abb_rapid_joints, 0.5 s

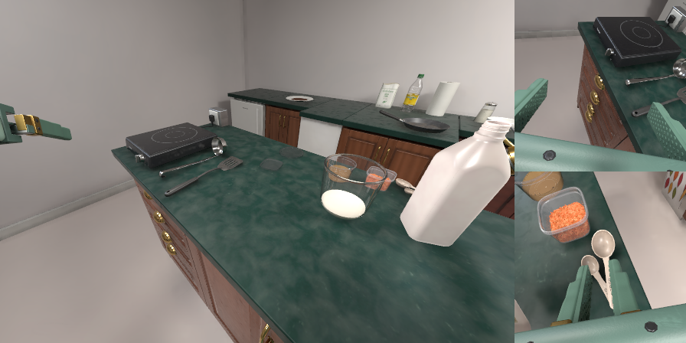R joints 79 67 -37 39 -109 99 -95, 579 -626 135, 62 39 -69, 52 -85 -1, 20. L joints 13 133 18 131 85 -59 -78, 524 331 332, 86 18 -47, 21 -98 0, 110. Torso joints 246. Base. Head -8 32. Camera 195 -12 442, 84 -12 -53, -14 -99 0
T_ROB_R: MoveAbsJ [79.4,66.5,-36.9,38.7,-109.0,99.3,-95.4], vmax, fine, tool0;
T_ROB_R: g_MoveTo 20.0;
T_ROB_L: MoveAbsJ [13.4,133.2,17.8,130.6,85.1,-59.1,-78.0], vmax, fine, tool0;
T_ROB_L: g_MoveTo 110.0;
Set_torso [246.3];
Set_base [0.0,0.0,0.0];
Set_head [-8.0,32.0];

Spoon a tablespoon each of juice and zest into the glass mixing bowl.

T_ROB_R: MoveAbsJ [80.6,65.4,-37.5,37.1,-109.9,98.7,-95.8], vmax, fine, tool0;
